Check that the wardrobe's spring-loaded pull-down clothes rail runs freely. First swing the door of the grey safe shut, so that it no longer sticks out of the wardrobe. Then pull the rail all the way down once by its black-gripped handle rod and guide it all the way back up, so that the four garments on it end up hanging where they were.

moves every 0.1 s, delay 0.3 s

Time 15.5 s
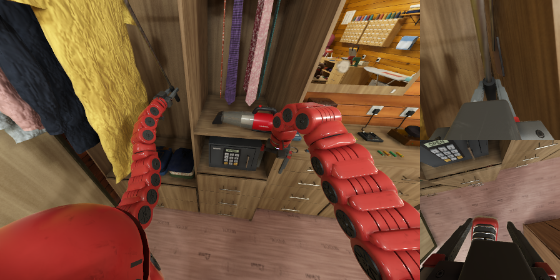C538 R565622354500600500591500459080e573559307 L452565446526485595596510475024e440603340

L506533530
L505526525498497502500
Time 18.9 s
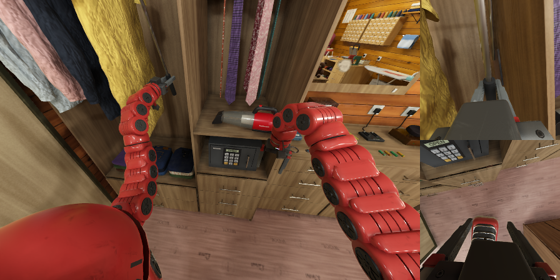C539 R565622352500600500591500460080e573559304 L451548439529489595596507472024e437590340

L502464500502501497500e489469500
Re499498501 L502473500e492475499
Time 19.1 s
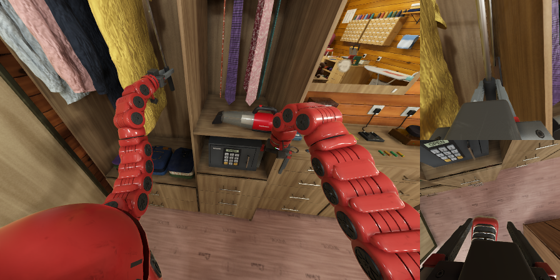C538 R565622353500600500591500460080e573559305 L451538438529488595596504471024e435583341

L501479499502500498500
L502484499
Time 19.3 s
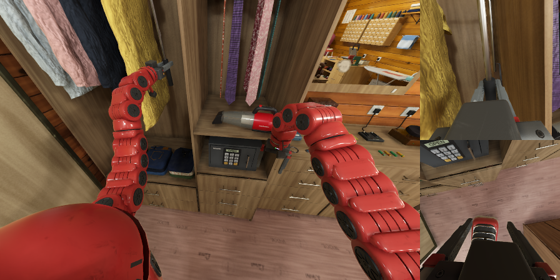C538 R565622353500600500591500460080e573559305 L451532439529488595596503471024e432576342

L502487498501500499500
L502488498
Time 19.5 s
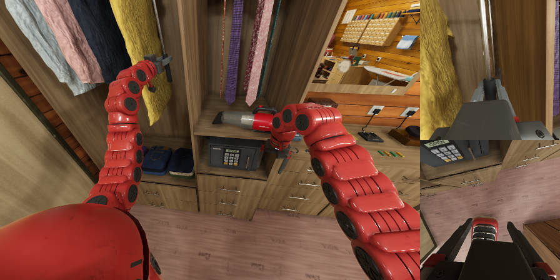C538 R565622353500600500591500460080e573559305 L451525439530488595595501470024e431571341

L502488499500500499500
R501499498 L502489499500500500500
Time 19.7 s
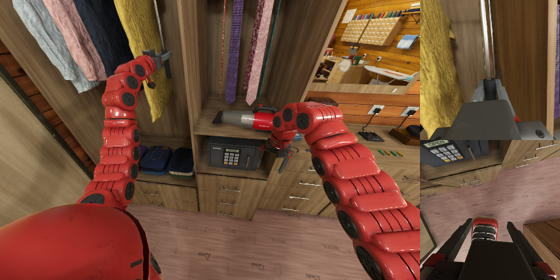C539 R565622353500600500591500460080e573558304 L451522439529487595596501470024e430567341

L502489499499500500500
hold
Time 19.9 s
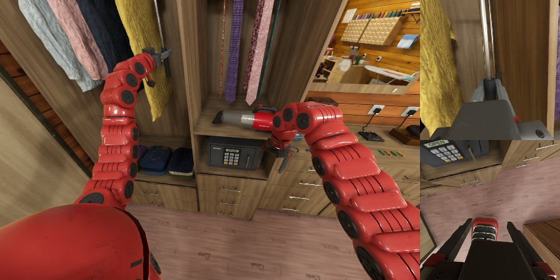C539 R565622353500600500591500460080e573558304 L451521439529488595596500470024e429565340

hold
hold
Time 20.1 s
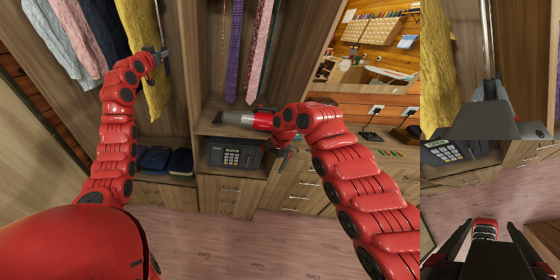C539 R565622353500600500591500460080e573558304 L451520440529489595596500470024e429564340

L502488498
hold
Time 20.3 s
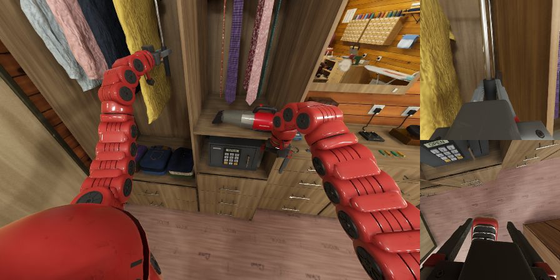C539 R565622352500600500591500460080e573558304 L451520439530490595595500470024e429563340

L501497497500500500500
hold
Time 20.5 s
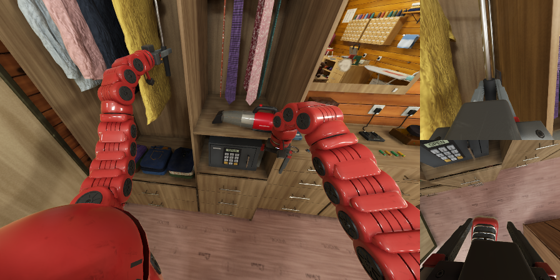C539 R565622352500600500591500460080e574558304 L451520439530490595595500470024e429563340

hold
hold
